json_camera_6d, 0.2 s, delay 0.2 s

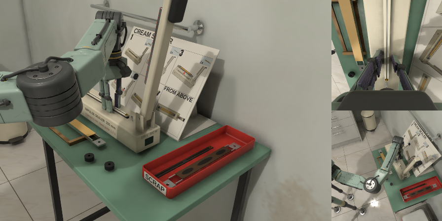R -168 -21 913, -5 90 44, 72 -28 64, 27. Base. Camera 477, 5 -90 -44
{"arm": {"position": [-0.168, -0.021, 0.913], "rotation": [-0.696, -0.350, 0.627, 0.716, -0.276, 0.641], "gripper": 0.027}, "base": [0.000, 0.000, 0.000]}

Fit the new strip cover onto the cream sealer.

{"arm": {"position": [-0.168, -0.033, 0.908], "rotation": [-0.696, -0.352, 0.626, 0.716, -0.275, 0.641], "gripper": 0.027}, "base": [0.000, 0.000, 0.000]}
